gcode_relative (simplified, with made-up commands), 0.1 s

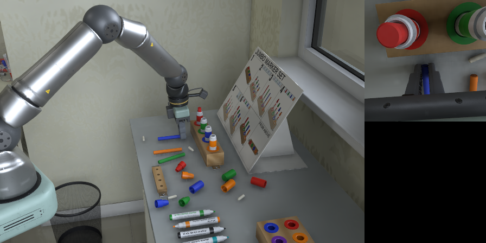R 643 7 16, 7 -4 -100, -48 -88 0, 10. Base. Camera -209 -1051 763, 56 69 -46, 77 -64 -2

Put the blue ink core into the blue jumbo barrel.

G91 G1 X0.1 Y-4.7 Z12.6 A-1.7 B-4.3 C1.0 S0.3
